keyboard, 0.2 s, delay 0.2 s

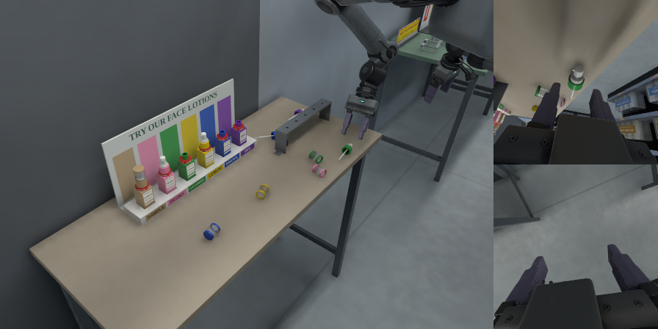R 697 678 1323, -2 98 20, 79 -11 61, 94. L 355 730 1134, -30 81 -50, 85 0 -52, 47. Base. Camera 1611, 0 60 80, 100 0 0

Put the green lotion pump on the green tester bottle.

L> f1
